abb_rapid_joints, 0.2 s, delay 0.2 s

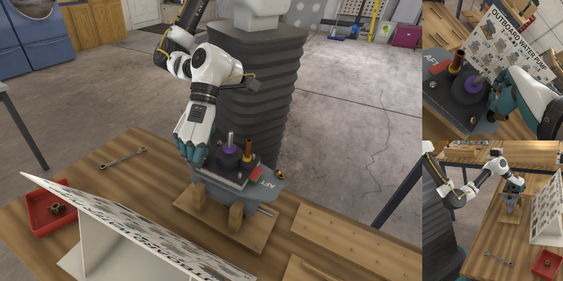R joints -2 36 108 6 -82 56, 416 -459 191, 0 0 -100, 69 -72 0, 1, tips 17 35 105, 19 58 107, 7 43 71, -10 40 62, -21 39 56. Torso joints 450. Base. Camera 781 -631 562, -70 38 -61, 47 88 1
MoveAbsJ [-1.9,35.9,108.2,6.1,-81.7,56.0], vmax, fine, tool0;
g_MoveTo 1.1;
Set_thumb [17.2,34.8,105.2];
Set_index [18.6,58.4,106.8];
Set_middle [6.7,43.4,70.5];
Set_ring [-9.6,40.0,62.5];
Set_little [-20.8,39.3,56.4];
Set_torso [449.6];
Set_base [0.0,0.0,0.0];

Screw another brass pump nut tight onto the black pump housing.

MoveAbsJ [1.8,31.0,105.8,-1.1,-87.8,60.3], vmax, fine, tool0;
g_MoveTo 5.3;
Set_thumb [17.8,31.0,105.3];
Set_index [18.3,61.9,106.4];
Set_middle [6.7,43.4,71.5];
Set_ring [-9.6,40.0,63.5];
Set_little [-20.8,39.3,57.4];
